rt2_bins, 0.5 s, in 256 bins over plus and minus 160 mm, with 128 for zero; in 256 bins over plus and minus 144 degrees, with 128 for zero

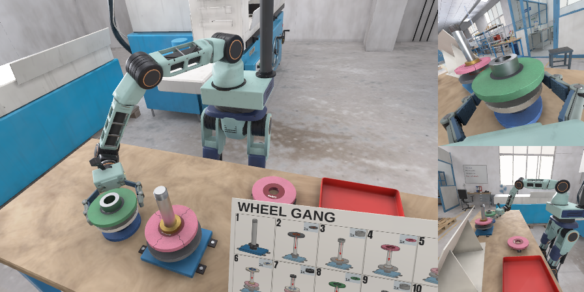R 670 -145 60, 70 69 -18, 70 -71 0, 138. Base. Camera 1015 385 662, -73 -34 -59, -36 93 -9

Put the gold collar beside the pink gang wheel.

0 102 96 155 122 132 130 0 128 128 128
